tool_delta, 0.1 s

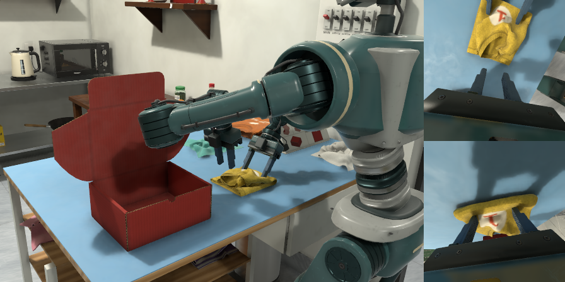R 161 544 1228, -41 82 -41, 71 0 -71, 75. L 57 461 1108, 16 97 19, 74 1 -67, 35. Base. Camera 570, 1 33 94, 100 -3 0

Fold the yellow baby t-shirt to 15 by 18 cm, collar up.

R498512501501500501501 L500500500 B500500500
